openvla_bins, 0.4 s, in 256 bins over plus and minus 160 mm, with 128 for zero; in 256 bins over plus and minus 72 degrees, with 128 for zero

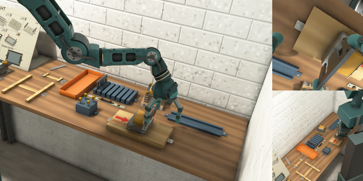R 96 93 1179, -9 85 52, -91 -28 31, 113, tips 0 -70 153, 54 31 153, -54 31 153. Base. Camera 794, 9 -85 -52

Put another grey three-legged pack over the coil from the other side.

130 139 133 125 130 123 170 128 128 128 128 128 128 128 128 128 128 128 128
